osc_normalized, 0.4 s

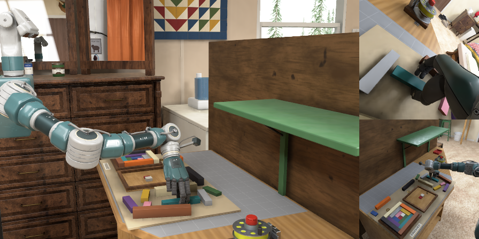R 567 -392 30, 0 0 -100, -4 -100 0, 33, tips 15 23 124, 24 71 125, 7 71 125, -10 41 64, -22 39 57. Base. Camera 198 -1480 517, 31 93 -19, 95 -32 -1

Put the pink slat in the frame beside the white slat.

[0.001, 0.001, 0.072, 0.000, 0.000, 0.000, 0.31, 0.000, 0.000, 0.000, 0.000, 0.000, 0.000, 0.000, 0.000, 0.000, 0.000, 0.001, 0.006, 0.006, 0.000, 0.010, 0.000, 0.000, 0.000]
